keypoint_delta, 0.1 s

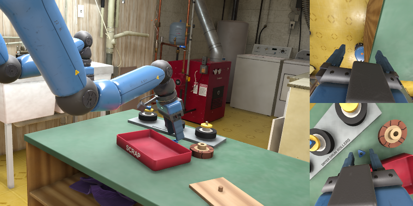R 97 346 972, 31 94 14, 41 0 -91, 48. L -278 298 1215, 0 100 0, 72 0 -69, 94. Base. Camera 385, 2 25 97, 100 -8 0

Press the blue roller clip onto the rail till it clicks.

R505512502500500499500500499 L500500500
